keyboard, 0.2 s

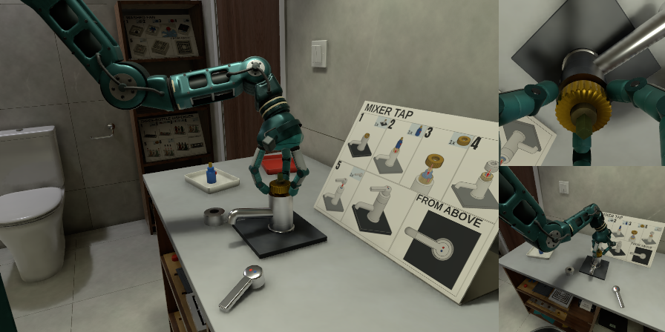R 57 293 753, 0 100 1, -67 -1 74, 48, tips 0 -33 152, 29 17 152, -26 15 152. Camera 1229, -1 31 95, 100 4 0

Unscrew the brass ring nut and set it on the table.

> d1 s1 k1 e24 z4 middle -1 1 0
